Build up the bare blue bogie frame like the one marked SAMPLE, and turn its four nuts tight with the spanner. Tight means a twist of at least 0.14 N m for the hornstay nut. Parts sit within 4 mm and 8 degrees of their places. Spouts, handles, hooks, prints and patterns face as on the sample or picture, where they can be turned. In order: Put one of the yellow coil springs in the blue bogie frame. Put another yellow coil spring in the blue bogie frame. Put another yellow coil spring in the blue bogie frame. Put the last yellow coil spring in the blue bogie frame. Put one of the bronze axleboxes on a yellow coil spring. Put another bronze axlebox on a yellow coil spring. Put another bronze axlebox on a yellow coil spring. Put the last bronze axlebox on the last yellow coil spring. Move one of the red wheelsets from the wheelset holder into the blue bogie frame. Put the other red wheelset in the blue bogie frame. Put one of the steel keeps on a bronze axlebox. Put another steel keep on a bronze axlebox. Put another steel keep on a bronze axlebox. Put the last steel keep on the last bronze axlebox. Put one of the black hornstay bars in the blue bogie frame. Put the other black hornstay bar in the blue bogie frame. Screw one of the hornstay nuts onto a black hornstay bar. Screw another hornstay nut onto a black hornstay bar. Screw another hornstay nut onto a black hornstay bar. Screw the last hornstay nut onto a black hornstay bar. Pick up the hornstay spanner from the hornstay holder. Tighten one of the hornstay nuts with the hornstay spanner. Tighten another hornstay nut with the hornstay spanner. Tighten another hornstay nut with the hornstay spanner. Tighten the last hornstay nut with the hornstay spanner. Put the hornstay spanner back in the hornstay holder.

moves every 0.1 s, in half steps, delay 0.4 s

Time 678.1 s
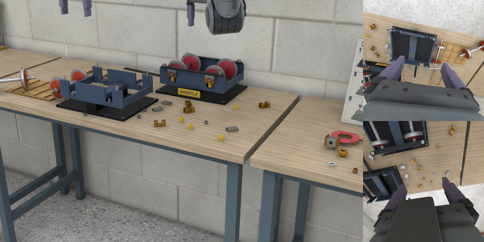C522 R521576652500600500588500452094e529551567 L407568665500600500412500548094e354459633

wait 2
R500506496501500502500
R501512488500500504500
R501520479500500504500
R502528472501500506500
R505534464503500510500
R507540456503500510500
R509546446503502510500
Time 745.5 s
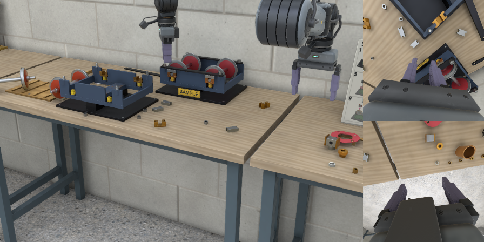C522 R591604551500600500588500452094e549537472 L493613677500600500482500598033e436503658

L599500467500472500500
L599502467498472501500
L599504467499472498500e589522499
L588512470500476500500
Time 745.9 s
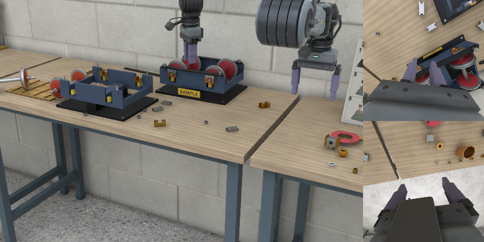C522 R591604551500600500588500452094e549537472 L517612668500600500459500591033e452509661

L571518476500480500500
L547522483500484500500
L519520493
L502514499
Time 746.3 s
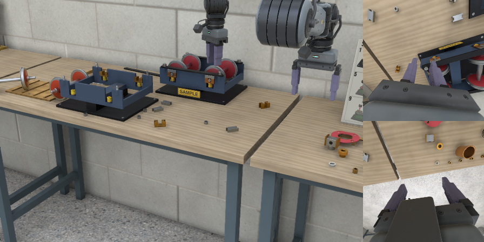C522 R591604551500600500588500452094e549537472 L536613662500600500443500582033e471514660

L498506501
hold
hold
hold
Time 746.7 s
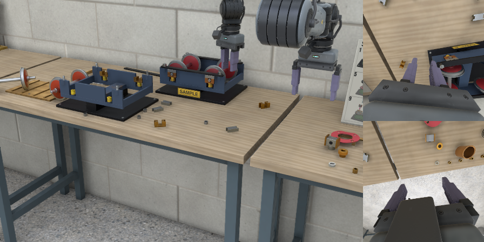C522 R591604551500600500588500452094e549537472 L544617658500600500435500576033e477518658

B501501495
B505501482
B511501465
B515501450
B517501442
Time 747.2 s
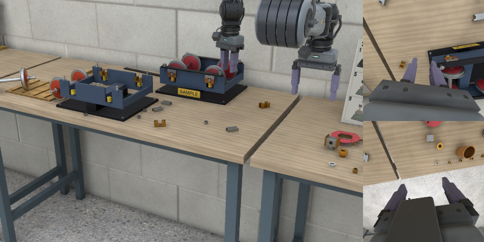C522 R591604551500600500588500452094e548537472 L544618659500600500436500577033e478518658

B518501441
B516501449
B511501463
L497502499 B505501482
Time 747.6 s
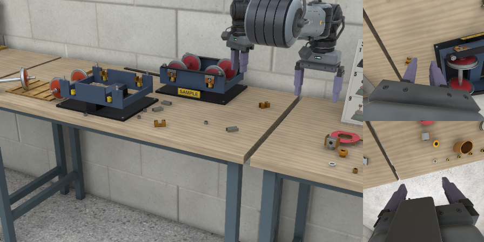C522 R593604547500600500581500442094e540537474 L560618659500600500445500584033e496518668

hold
hold
hold
hold
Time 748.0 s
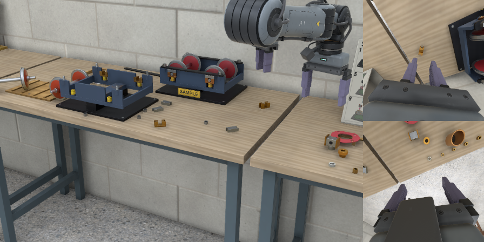C522 R596604542500600500572500431094e534537476 L578618658500600500457500590033e513518674

hold
L500502500
L502510499
L505542497
